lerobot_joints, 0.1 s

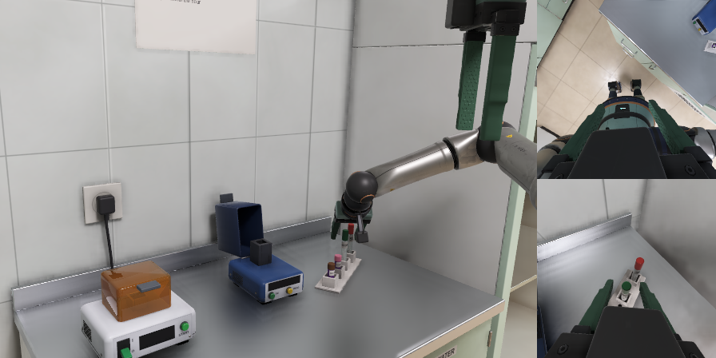R joints -22 105 1 98 -125 75 -72, 379 -654 95, 8 -69 -72, -99 -12 0, 48. L joints 154 0 -101 64 154 -108 69, 282 -35 445, 0 0 -100, 0 -100 0, 80. Torso joints 357. Camera 442 495 494, 12 -97 -22, -99 -13 3
{"right_j1.pos": -21.7, "right_j2.pos": 104.6, "right_j3.pos": 0.7, "right_j4.pos": 98.0, "right_j5.pos": -124.6, "right_j6.pos": 75.0, "right_j7.pos": -72.5, "right_grip.pos": 60, "left_j1.pos": 154.5, "left_j2.pos": -0.4, "left_j3.pos": -100.8, "left_j4.pos": 64.4, "left_j5.pos": 153.8, "left_j6.pos": -108.1, "left_j7.pos": 69.3, "left_grip.pos": 100, "t1.pos": 357.3}

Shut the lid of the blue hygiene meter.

{"right_j1.pos": -18.6, "right_j2.pos": 105.0, "right_j3.pos": -0.4, "right_j4.pos": 99.4, "right_j5.pos": -123.9, "right_j6.pos": 76.8, "right_j7.pos": -72.9, "right_grip.pos": 60, "left_j1.pos": 154.5, "left_j2.pos": -0.4, "left_j3.pos": -100.8, "left_j4.pos": 64.5, "left_j5.pos": 153.8, "left_j6.pos": -108.1, "left_j7.pos": 69.3, "left_grip.pos": 100, "t1.pos": 357.3}
